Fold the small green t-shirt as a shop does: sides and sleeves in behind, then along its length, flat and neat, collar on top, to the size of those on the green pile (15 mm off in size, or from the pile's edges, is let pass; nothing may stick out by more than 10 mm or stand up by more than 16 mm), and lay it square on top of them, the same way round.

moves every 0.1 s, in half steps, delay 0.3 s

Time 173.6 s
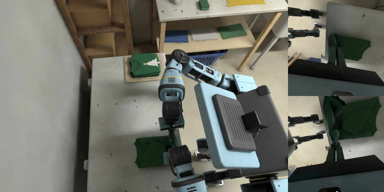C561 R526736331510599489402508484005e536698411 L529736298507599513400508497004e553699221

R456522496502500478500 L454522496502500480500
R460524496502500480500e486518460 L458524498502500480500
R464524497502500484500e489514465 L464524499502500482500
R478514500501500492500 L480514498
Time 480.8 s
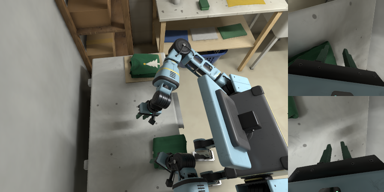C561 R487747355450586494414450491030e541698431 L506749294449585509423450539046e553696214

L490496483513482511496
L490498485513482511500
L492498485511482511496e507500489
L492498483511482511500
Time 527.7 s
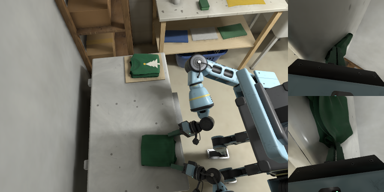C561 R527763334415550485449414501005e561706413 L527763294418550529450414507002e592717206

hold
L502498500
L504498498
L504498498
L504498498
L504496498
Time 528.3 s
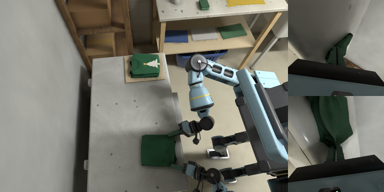C561 R527763334415550484449414501005e562706414 L528763294418550529450414507002e592717206

L506498499
L506500499498502500500
hold
L502500498498502502500
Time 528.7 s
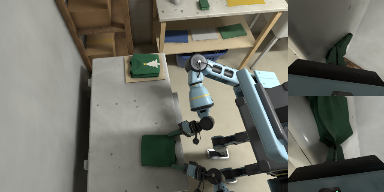C561 R527763334415550484449414501005e562706414 L529763294418550529450414507002e593717205

L504500498498502502500
L504502498498502502500
hold
L500502500498500500500
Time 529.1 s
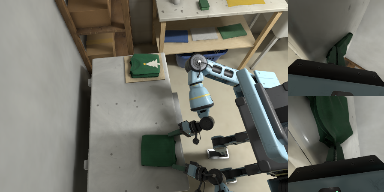C561 R527763334415550484449414501005e562706414 L530762293418550529450414509002e593716205

L500500500
hold
hold
hold
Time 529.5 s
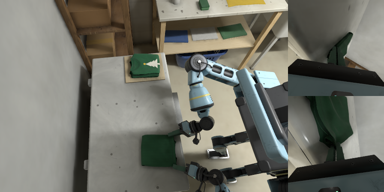C561 R527763334415550484449414501005e562706414 L530763293418550529451414510002e593717205

R500502500506498501500 L500504502498502502500
R500504500510494501500 L502508504494504503500
R500506500512494501500 L502510504492504503500
R500504500510494503509 L500508504494504501512
R498498500506496503500 L498502504
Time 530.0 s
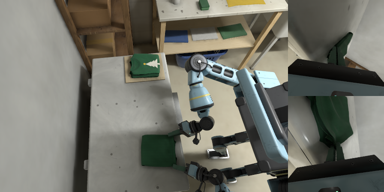C561 R527763334415550484449414500005e561706413 L530763293418550529451413511002e593717205

R498498500504498498511 L496496502498502500516
R496494500 L494492501
R498498500500500498505 L496496502500500500505
R500498502 L498494502
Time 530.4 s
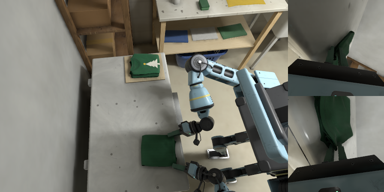C561 R527763334414549484451413492014e562705413 L530764294418550529453413516014e592717206

R504500504 L504496500
R510500505 L510498501e500490502
R516500506 L514500499e502492500
R518502506 L516500500
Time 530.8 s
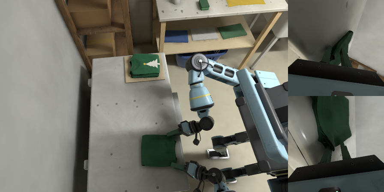C561 R527762334415550484451413491027e562704413 L529763294418550529453413517028e592716206

R518502506 L518500498
R517502508e502494498 L518500498
R520500506 L520498498
R522498506 L520496496
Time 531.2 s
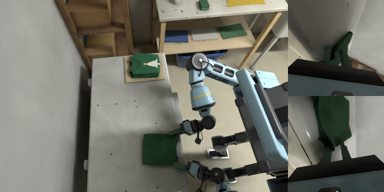C561 R529762335415550484451413491028e562704414 L532763294418550529453413517028e593715206

R522498506 L520496496
R512500503 L512498499
hold
R500500500
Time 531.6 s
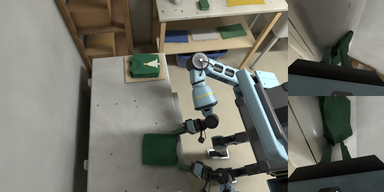C561 R534762337415550484451413491028e562703414 L537762294418550530453413517028e594715204

hold
hold
hold
R502492500501506494497 L502498500500496498497
